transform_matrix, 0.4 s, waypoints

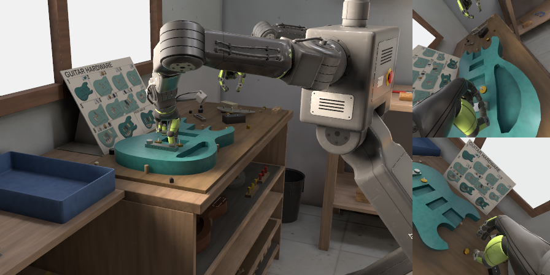R 482 -177 184, 0 0 -100, 96 28 0, 27, tips 15 26 124, 24 68 125, 6 68 125, -10 40 66, -21 39 60. L 462 199 69, 1 1 -100, -51 86 0, 6, tips 19 -32 106, 18 -61 108, 6 -45 63, -10 -43 56, -22 -42 51. Base. Camera -333 1240 496, 52 -80 -29, -84 -55 1
right matrix: -0.284 0.959 0.001 0.482 0.959 0.284 0.001 -0.177 0.001 0.001 -1.000 0.184; gripper: 0.027; thumb: 0.015 0.026 0.124; index: 0.024 0.068 0.125; middle: 0.006 0.068 0.125; ring: -0.010 0.040 0.066; little: -0.021 0.039 0.060
left matrix: -0.862 -0.506 0.006 0.462 -0.506 0.862 0.009 0.199 -0.010 0.005 -1.000 0.069; gripper: 0.006; thumb: 0.019 -0.032 0.106; index: 0.018 -0.061 0.108; middle: 0.006 -0.045 0.063; ring: -0.010 -0.043 0.056; little: -0.022 -0.042 0.051
base: 0.000 0.000 0.000

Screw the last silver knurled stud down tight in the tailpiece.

right matrix: -0.285 0.959 0.001 0.483 0.959 0.285 0.002 -0.177 0.002 0.001 -1.000 0.185; ring: -0.010 0.040 0.065
left matrix: -0.994 0.109 -0.003 0.463 0.109 0.994 0.002 0.198 0.003 0.002 -1.000 0.068; gripper: 0.000; thumb: 0.018 -0.041 0.102; index: 0.020 -0.051 0.103; ring: -0.011 -0.043 0.056; little: -0.021 -0.042 0.052
